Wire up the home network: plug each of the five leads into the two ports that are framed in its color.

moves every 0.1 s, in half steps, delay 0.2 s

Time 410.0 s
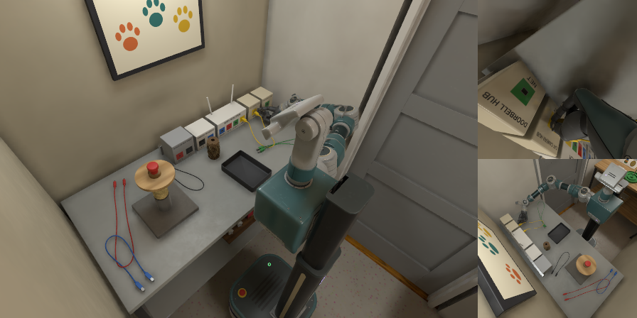C548 R540735557406501535499600497000t515539624i518551625m506544568r490541561l479540555e619680471

R491502489i500498499
R486504482t500499499i499502500m500500501r500500501l500500501
R486504482t500493500i499509501m500500504r500500502l500500502
R489504485t500489500i498514501m500500506r499501503
Ri498515501r499500503l500500502
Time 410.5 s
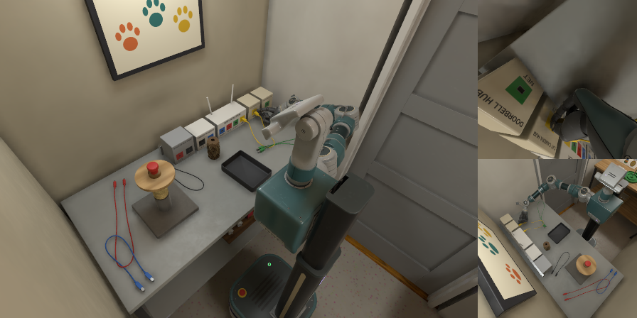C548 R538736556407501536499600497000t515539624i518551625m506544569r490541561l479540555e620680471

Ri498516501r500500502
R496500483i497514501l500500502
R509498484i498504500r500499501
R519498482t500500501i499498500r500499501l500499501
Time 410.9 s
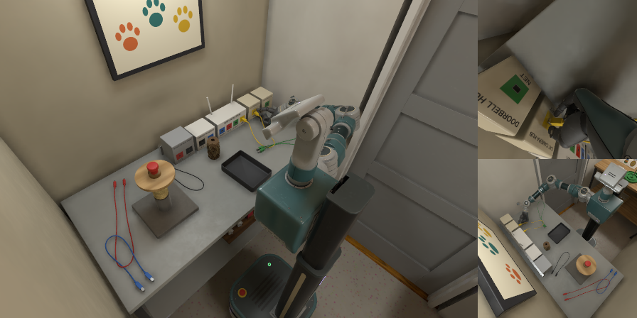C548 R537737554406501535499600497011t515529624i516566625m506544574r490541564l479540558e620680471

R518498481i500496500r500499501
R515496481t500501500r500500501
R513496482t500501500i500498500
R511498488l501500501
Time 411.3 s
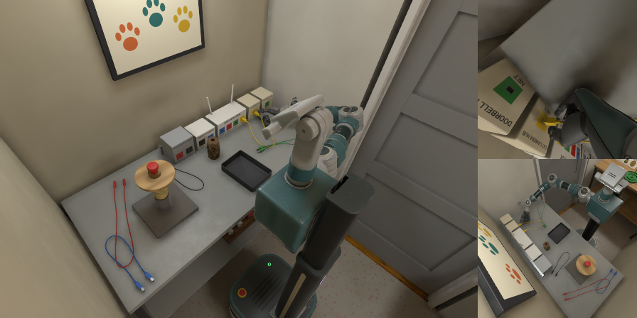C548 R540737551406501535499600497012t515528625i515566625m506543574r490540566l478539559e623679469

hold
hold
hold
R500500494
R501502496t500503500i500498500
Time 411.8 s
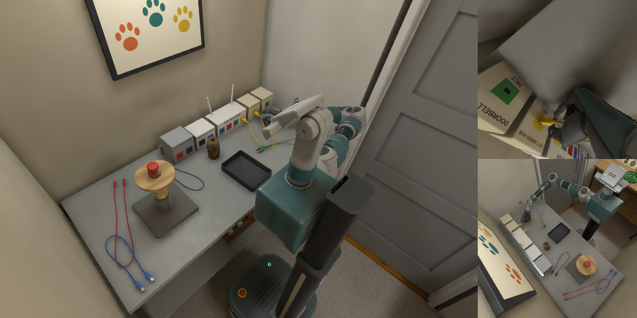C548 R542737549406501535499600497010t515529624i515565625m506543574r490540566l479539560e626679467

Rt500505500i500496500
R500498497t500505500i500496500
Rt500505500i501495500
Rt500505500i501495500
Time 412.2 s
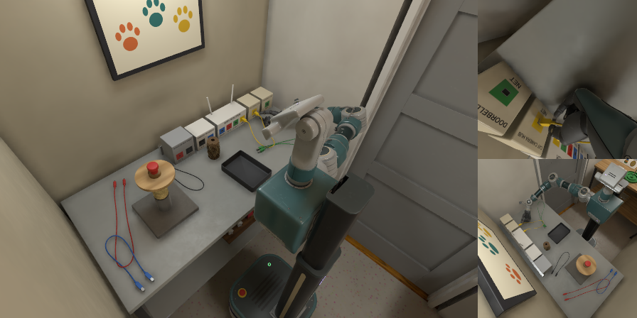C548 R542737549406501535499600497006t515532624i515563625m506544574r490540566l479539560e626679467

Rt500505500i501495500
Rt500505500i500495500
Rt500505500i500495500
Rt500504500i501495500
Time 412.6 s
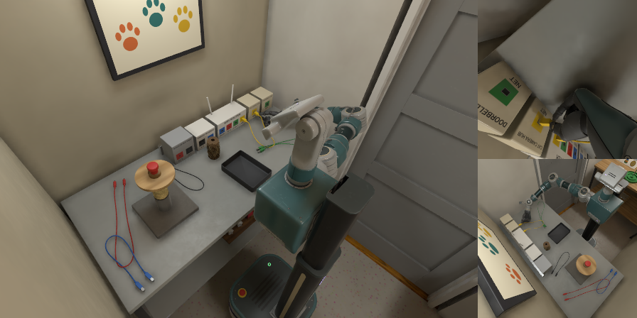C548 R542737549406501535499600497000t515538625i516557626m506544574r490540566l479539560e626679467

Rt500504499i501496499l500500499
Rt501511496i502489496m500500498r500500498l500500498
Rt501512496i502488496m500500497r500500497l500500497
Rt500505498i500495498m500500497r500500497
Rt500505499m500500497r500500497l500500497
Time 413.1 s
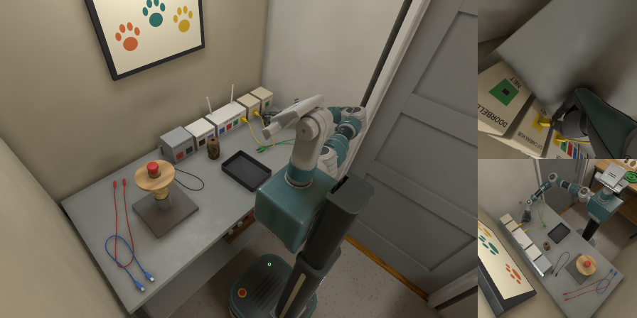C548 R542737549406501535499600497000t515542624i517553626m506544574r490540566l479539559e626679467

R499496499t500504498i500496498m500500497r500500497
R497494500m500500497r500501498l500501498
R496494502i501496499r500501498
R494496503r500501499
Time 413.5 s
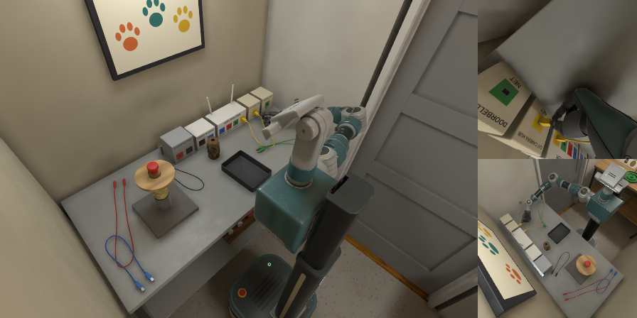C548 R542737549406501535499600497000t515542625i516553626m506544570r490540562l479539556e626679467

R496496504
R496496504
R496496504
R495496506
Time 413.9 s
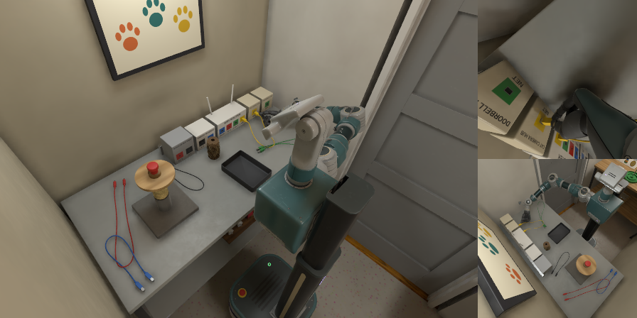C548 R541737550406501535500600497000t515542624i517554626m506544568r490541560l479540555e625679468

R492494506t501512496i502488495
R489494506t503520492i504480491m500500499r500500499l500500499
Rt503523490i504477489m500500497r500501498l500501498
Rr500501497
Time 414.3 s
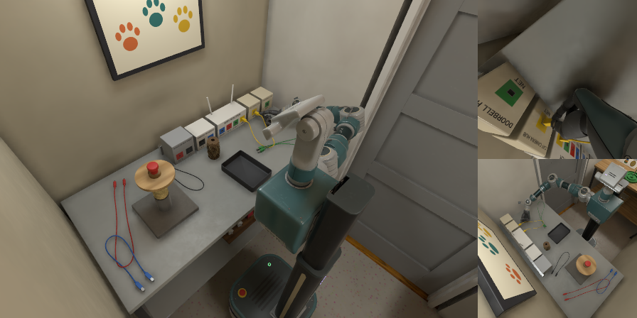C548 R542737551406501535500600496000t515542624i517553626m506544568r490541560l479540555e624679468

R490494502m500500497l500501498
Rm500501498r499501498
R489494503m500501498l500500499
R485492505
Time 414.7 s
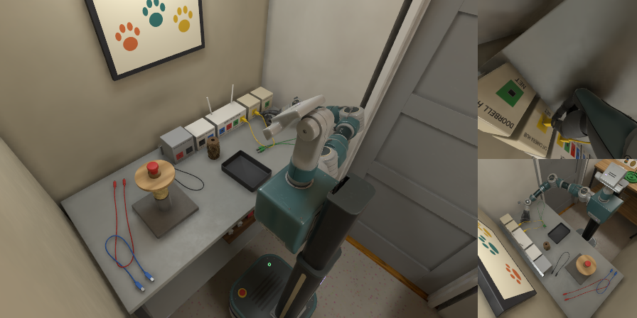C548 R542737552406501535500600496000t515544624i517553626m506544565r490542557l478542552e624679468

R480490507r500501499
hold
hold
hold
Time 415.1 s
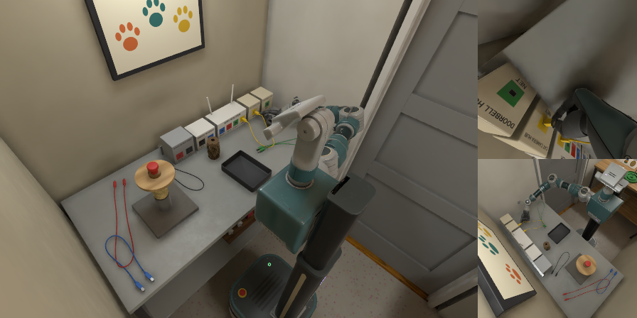C548 R542737552406502535500600496000t515544624i516553626m506545563r490543556l478541551e623679469

R476492508
R472492510l500500499
hold
hold
hold
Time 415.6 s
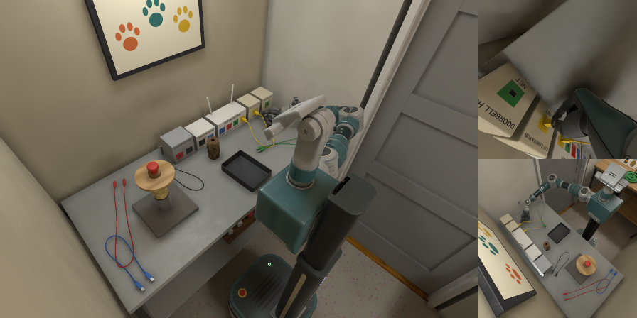C548 R542737552406502535501600496000t515544624i516553626m506545563r490543556l478542551e623680469

R471490511
R465490514
hold
hold
hold
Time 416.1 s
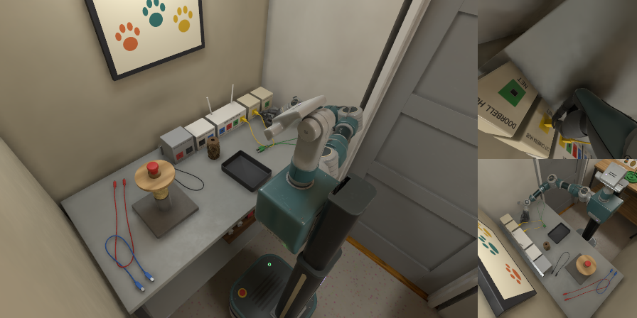C548 R541737553407502536501600496000t512544623i517553626m506545563r490543556l478541551e622680470

R473492506
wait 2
R482494502t506517493i504479490r500499501l501500501
R490496499t504503498i501492496m500501503r500498504
R494498497t504487501i499507499m500497506r500498507l501498505
R496498496t504482502i499512500m500499506r500498508l501498508
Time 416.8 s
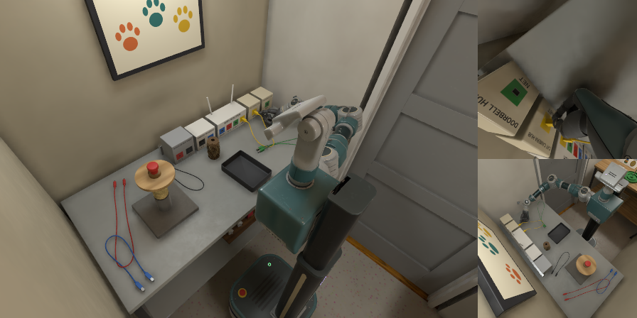C548 R541736554406501535500600496000t511545623i517554626m506545563r490543556l478541551e622680470

R497496497t504480502i498514500
R498498496500498500500t501485501i498514500m500500502r500499503
R503492497501486499500t500496500i499506500m500500502r500500502
R507484498501472499500i500500501m500500502r500500501
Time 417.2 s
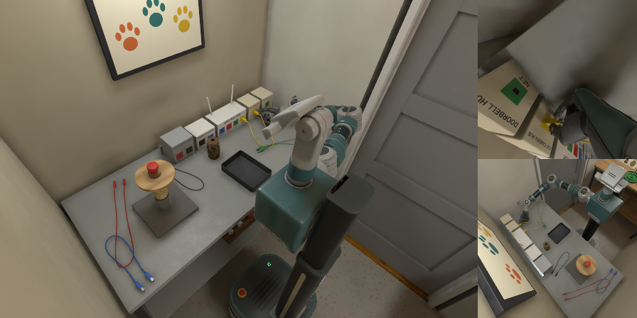C548 R540736554406501535500600497009t515530624i515564625m506544570r490540565l479539558e622680470

R518474495500464500500t500502500m500500502
R528468490500462500500i500497500m500500502
R533452487501462501500m500500502e479492511
R532438483501464499500m500500502
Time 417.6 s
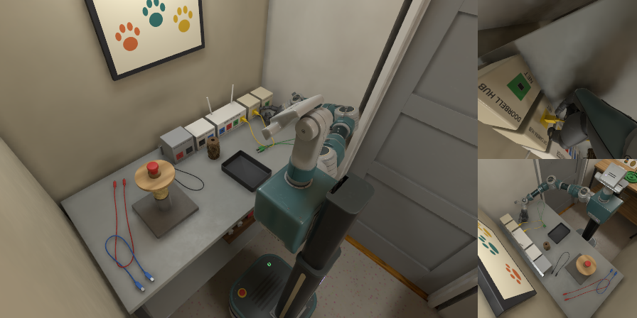C548 R542734553402502519501600497015t515526624i515569626m506543572r490540566l479539559e619681471

R521424474503464494500i500499500
R509424460502466489500
R493432445506470481500
R482448440507476477500
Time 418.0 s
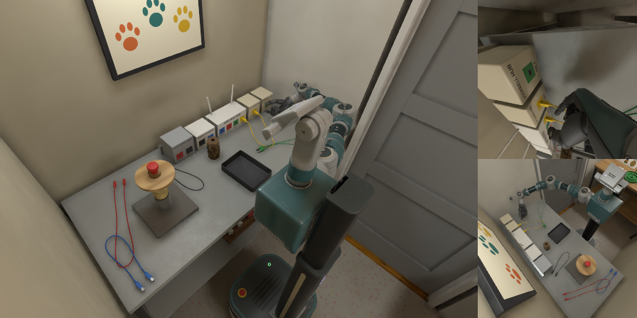C548 R548724550400502496502600497014t515526624i515567626m506543574r490540566l479539559e617678473

R484472458506486484500
R494490483
hold
hold
